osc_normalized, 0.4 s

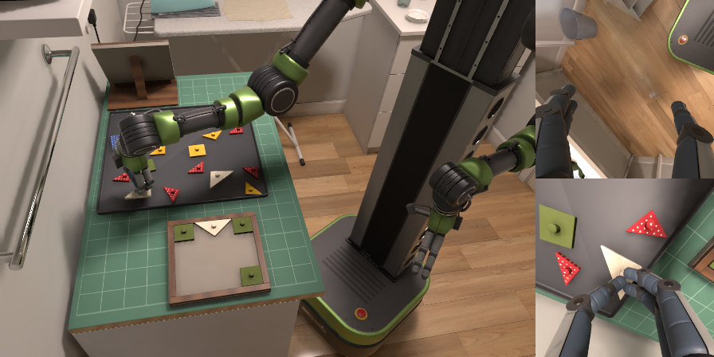R 666 -378 59, 0 0 -100, -12 99 0, 0, tips 0 -7 145, 12 7 147, -12 4 146. L 213 239 21, 36 24 -90, -89 -20 -41, 126, tips 0 75 145, 12 -74 147, -12 -74 147. Base. Camera 895 369 870, -47 -50 -73, -76 64 5

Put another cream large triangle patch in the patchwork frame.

[0.004, 0.002, 0.042, 0.000, 0.000, 0.000, 0.99, 0.000, 0.000, 0.000, 0.000, 0.000, 0.000, 0.000, 0.000, 0.000, 0.000, 0.000, 0.000, 0.000, 0.000, 0.000, -1.00, 0.000, 0.000, 0.000, 0.000, 0.000, 0.000, 0.000, 0.000, 0.000, 0.000, 0.000, 0.000]
